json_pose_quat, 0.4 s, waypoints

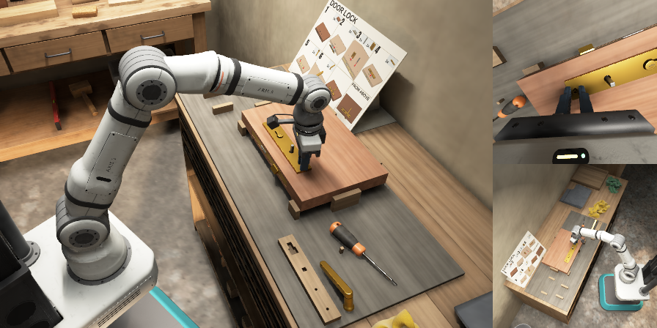R 557 -267 103, 1 0 -100, 65 76 1, 14. Camera -129 -703 886, 52 49 -70, 68 -73 0
{"arm": {"position": [0.557, -0.267, 0.103], "rotation": [0.005, 0.344, 0.939, 0.003], "gripper": 0.014}}

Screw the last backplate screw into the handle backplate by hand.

{"arm": {"rotation": [0.004, 0.342, 0.940, 0.003], "gripper": 0.001}}
